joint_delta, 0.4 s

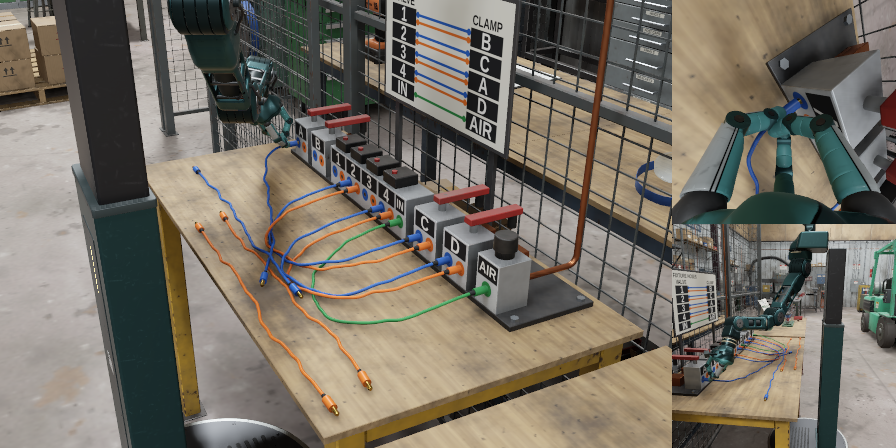R joints -61 37 60 12 -64 106, 410 499 882, 52 2 -85, 47 -84 26, 3, tips 0 -6 150, -10 -6 133, -10 6 152. Torso joints 717. Base. Camera -300 -1374 1605, 37 82 -44, 91 -42 -2

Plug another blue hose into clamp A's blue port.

R519523459510517475499t500516490i501501501m515492491
